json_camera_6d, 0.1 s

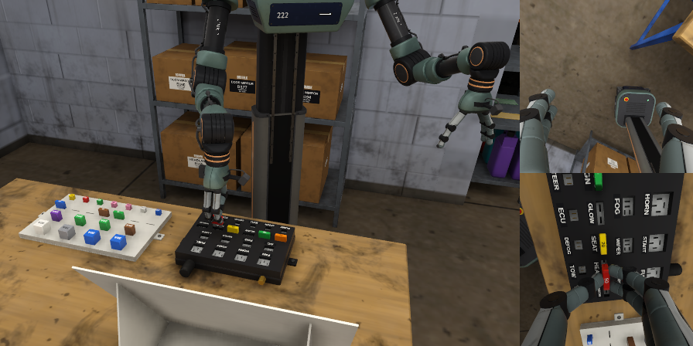R -109 108 1060, -4 90 43, -27 40 -88, 4, tips 0 -11 145, 12 10 146, -12 10 147. L 571 -90 1160, -2 87 49, -97 10 -22, 126, tips 0 75 145, 12 -74 147, -12 -74 147. Base. Camera 678, 1 -87 -48
{"right": {"position": [-0.109, 0.108, 1.060], "rotation": [0.961, 0.154, -0.229, -0.272, 0.400, -0.875], "gripper": 0.004, "thumb": [0.000, -0.011, 0.145], "index": [0.012, 0.010, 0.146], "middle": [-0.012, 0.010, 0.147]}, "left": {"position": [0.571, -0.090, 1.160], "rotation": [0.244, 0.476, -0.845, -0.970, 0.104, -0.221], "gripper": 0.126, "thumb": [0.000, 0.075, 0.145], "index": [0.012, -0.074, 0.147], "middle": [-0.012, -0.074, 0.147]}, "base": [0.000, 0.000, 0.000]}

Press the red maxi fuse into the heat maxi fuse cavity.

{"right": {"position": [-0.108, 0.110, 1.062], "rotation": [0.961, 0.150, -0.231, -0.273, 0.398, -0.876], "gripper": 0.000, "thumb": [0.000, 0.001, 0.140], "index": [0.012, 0.000, 0.143], "middle": [-0.012, 0.000, 0.143]}, "left": {"position": [0.570, -0.091, 1.160], "rotation": [0.244, 0.474, -0.846, -0.970, 0.105, -0.221], "gripper": 0.126, "thumb": [0.000, 0.075, 0.145], "index": [0.012, -0.074, 0.147], "middle": [-0.012, -0.074, 0.147]}, "base": [0.000, 0.000, 0.000]}
